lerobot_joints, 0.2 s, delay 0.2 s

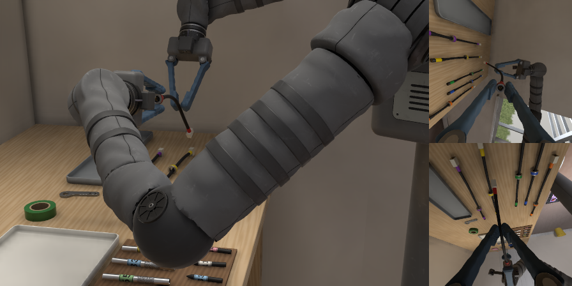R joints 95 19 -115 53 -58 86 62, 634 -61 950, -22 55 -80, -93 -37 0, 6. L joints 30 41 -30 103 118 -56 54, 576 88 1002, 33 -91 -24, 8 -22 97, 20. Camera -199 946 1295, 56 -76 -32, -81 -59 -1
{"right_j1.pos": 94.8, "right_j2.pos": 19.2, "right_j3.pos": -115.4, "right_j4.pos": 52.9, "right_j5.pos": -58.3, "right_j6.pos": 85.8, "right_j7.pos": 61.7, "right_grip.pos": 5, "left_j1.pos": 30.4, "left_j2.pos": 41.2, "left_j3.pos": -30.3, "left_j4.pos": 103.0, "left_j5.pos": 118.4, "left_j6.pos": -55.9, "left_j7.pos": 53.7, "left_grip.pos": 16}

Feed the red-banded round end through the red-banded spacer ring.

{"right_j1.pos": 96.4, "right_j2.pos": 18.2, "right_j3.pos": -114.2, "right_j4.pos": 59.0, "right_j5.pos": -57.8, "right_j6.pos": 80.9, "right_j7.pos": 69.4, "right_grip.pos": 0, "left_j1.pos": 30.4, "left_j2.pos": 41.2, "left_j3.pos": -30.3, "left_j4.pos": 103.0, "left_j5.pos": 118.4, "left_j6.pos": -55.9, "left_j7.pos": 53.7, "left_grip.pos": 0}
